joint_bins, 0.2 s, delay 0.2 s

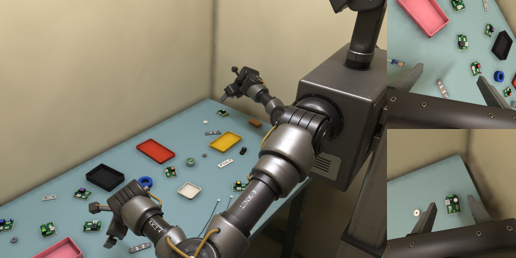R joints 36 -3 23 77 27 -69 -39, 700 -417 105, 60 -13 -79, -22 -98 0, 62. L joints -1 67 0 108 -59 -24 -57, 475 514 130, 55 -8 -83, 38 -86 34, 110. Torso joints 814. Base. Camera -172 962 954, 52 -66 -54, -78 -62 1

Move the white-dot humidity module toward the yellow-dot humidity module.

127 128 127 130 129 127 128 144 126 129 129 129 129 128 128 255 128 128 128 128
